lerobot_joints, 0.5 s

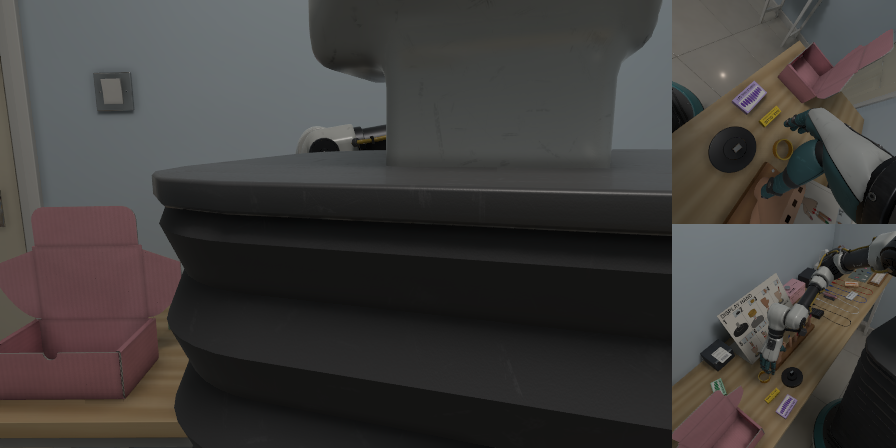R joints -27 59 121 50 -56 -2, 308 -375 143, -18 -12 -98, 86 46 -21, 96, tips 15 -10 124, 21 103 125, 4 105 126, -12 107 121, -28 104 102. Torso joints 459. Base. Camera -49 328 387, 35 -92 -18, -93 -35 -2
{"j1.pos": -27.3, "j2.pos": 58.5, "j3.pos": 120.8, "j4.pos": 49.5, "j5.pos": -56.4, "j6.pos": -2.1, "grip.pos": 100, "thumb_x.pos": 15.4, "thumb_y.pos": -10.1, "thumb_z.pos": 123.6, "index_x.pos": 20.8, "index_y.pos": 103.3, "index_z.pos": 125.0, "middle_x.pos": 4.0, "middle_y.pos": 105.4, "middle_z.pos": 125.8, "ring_x.pos": -12.4, "ring_y.pos": 107.1, "ring_z.pos": 121.5, "little_x.pos": -27.8, "little_y.pos": 104.1, "little_z.pos": 102.3, "t1.pos": 459.0, "forward.pos": 0.0, "left.pos": 0.0, "turn_left.pos": 0.0}

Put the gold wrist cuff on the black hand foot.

{"j1.pos": -7.1, "j2.pos": 56.8, "j3.pos": 105.1, "j4.pos": 79.8, "j5.pos": -75.8, "j6.pos": -50.9, "grip.pos": 100, "thumb_x.pos": 15.4, "thumb_y.pos": -11.9, "thumb_z.pos": 123.1, "index_x.pos": 20.8, "index_y.pos": 106.0, "index_z.pos": 124.6, "middle_x.pos": 4.0, "middle_y.pos": 105.9, "middle_z.pos": 125.7, "ring_x.pos": -12.5, "ring_y.pos": 107.2, "ring_z.pos": 121.4, "little_x.pos": -27.7, "little_y.pos": 104.1, "little_z.pos": 102.5, "t1.pos": 459.0, "forward.pos": -0.1, "left.pos": 0.1, "turn_left.pos": 0.0}
